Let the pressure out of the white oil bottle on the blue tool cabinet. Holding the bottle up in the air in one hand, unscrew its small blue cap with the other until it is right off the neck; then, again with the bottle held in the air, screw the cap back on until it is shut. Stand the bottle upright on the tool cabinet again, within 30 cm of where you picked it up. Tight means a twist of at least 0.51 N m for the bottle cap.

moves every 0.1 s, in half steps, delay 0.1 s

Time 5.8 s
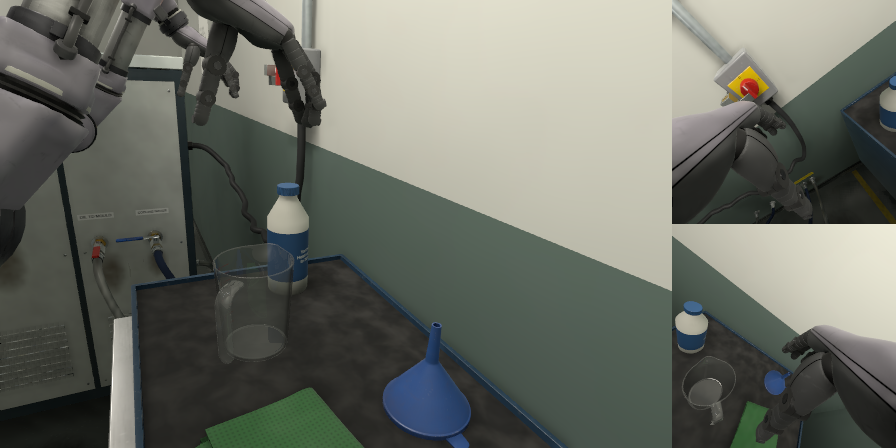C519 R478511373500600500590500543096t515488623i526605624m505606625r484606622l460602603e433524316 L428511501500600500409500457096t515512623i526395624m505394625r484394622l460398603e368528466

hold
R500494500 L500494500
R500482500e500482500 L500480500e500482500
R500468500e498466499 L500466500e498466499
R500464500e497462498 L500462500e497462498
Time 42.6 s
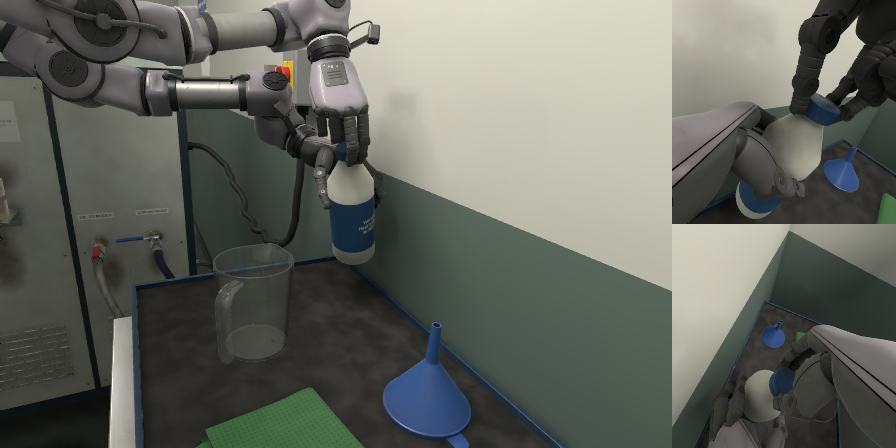C519 R507527418510595529522527406031t508521624i522565625m505568625r488543556l472540551e428486386 L508548424523570432403514482074t514494625i525401626m505409626r485409623l463408608e397504431

R501498498501512503500 Lt509450487i502516502m497514498r499505500
R501498498502512501500 L502498501500496496500i502516502m497514498r499505500
R498500499502512501500t519554472 Li502516502m497514498r499505500
R498500499501512503500 Li502516502m497514498r499505500
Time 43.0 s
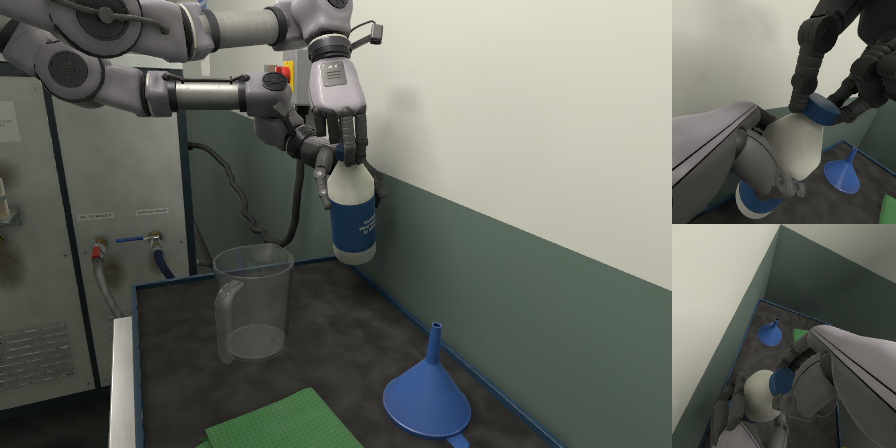C519 R507528418511595530516528405031t509521624i522565625m505568625r488543556l472540551e428485386 L508548424524570432403515482074t514494625i525401626m505410626r485409623l463408608e397504431

R500498500502512504500t520554471 L504496500500496496500i502516502m497514498r499505500
R501498498503514502500 L504496500i502516502m497514498r499505500
R500500500500500500500 L500498500500498500500i502517503m497514498r499505500
L499498502i502517503m497514498r499505500
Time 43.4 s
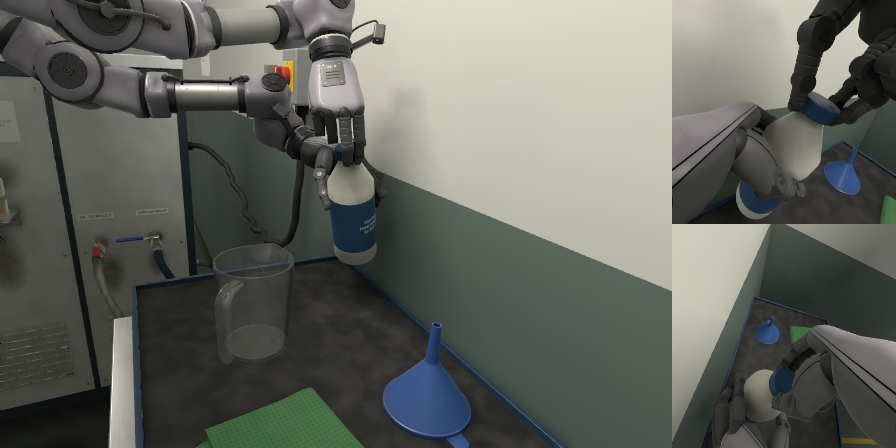C519 R507528418512595530511528405031t509521624i522565625m505568625r488543556l472540551e429484386 L508548424524569432403516482074t514494625i525401626m505410626r485409623l463408608e397504431

Li502516502m497514498r499505500
Li502516502m497515498r499505500
Li502516502m497515498r499505500
R502500501500504500500t516545481i498478492m500478490 Li502517503m497514498r499505500
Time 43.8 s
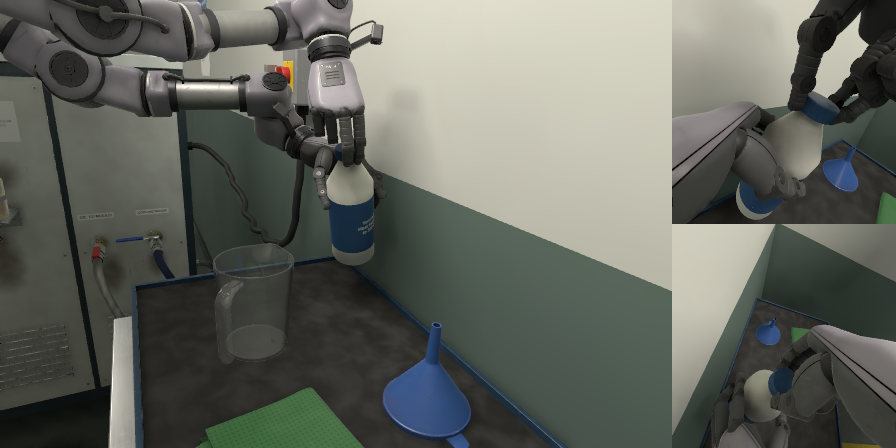C519 R507528418512595529514528405031t511520624i522565625m505568625r488543556l472540551e428485386 L508549424522570432403514483074t515494625i525401626m505409626r485409623l463408608e397504432

Rt506516497i499492498m500492497 Li502517503m497514498r499505500
Rt500499500i500501500m500499500 Li502517503m497514498r499505500
Rm500500499 Li502517502m497514498r499505500
R500500500t501500500i500501500m500501500 Li502517502m497514498r499505500
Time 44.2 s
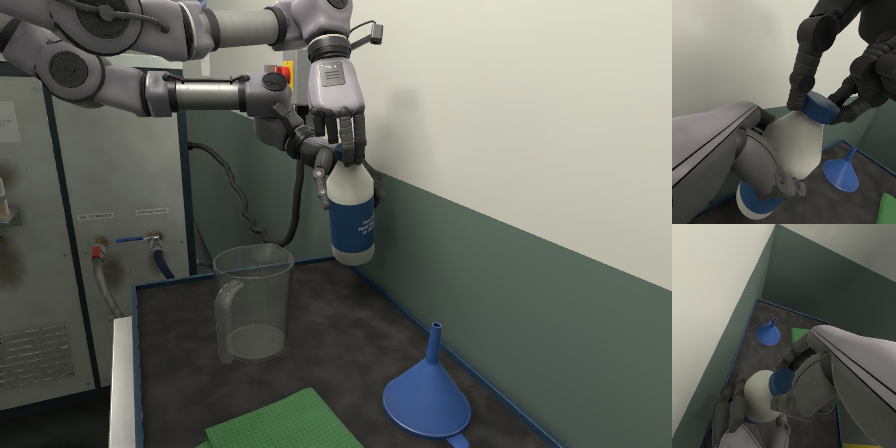C519 R507528418512595529514527405034t510519624i522566626m505569625r488543556l472540551e428484386 L508549424523570432403515482073t516494625i525402627m505409626r485409623l463408608e397504431

Rt502501500i500501500 Li502517502m497514498r499505500
Rt501499500i500503500m500502500 Li502517503m497514498r499504500
R500500500t503496500i501507500m500506500r500499503l500499502 Li502517503m497514498r499504500
Rt504495500i501511500m500510500r500499505l500499504 Lt506450487i502517502m497514498r499504500
